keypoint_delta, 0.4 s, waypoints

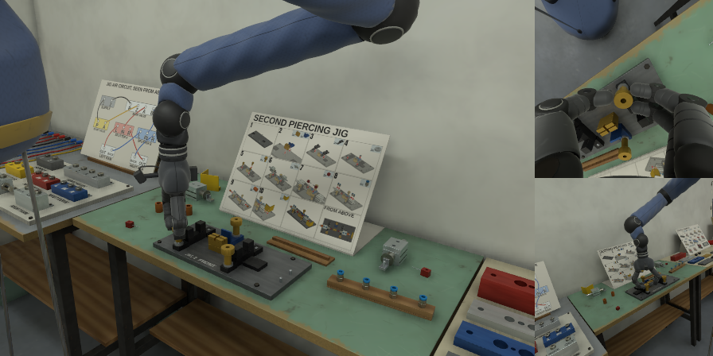R -196 464 916, 0 100 0, -28 0 96, 25, tips 0 -27 159, 15 18 160, -15 22 160. Base. Camera 521, 1 34 94, 100 -2 0

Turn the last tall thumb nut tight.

R502500500529499517470500483t500500500i500506500m500502500 B500500500
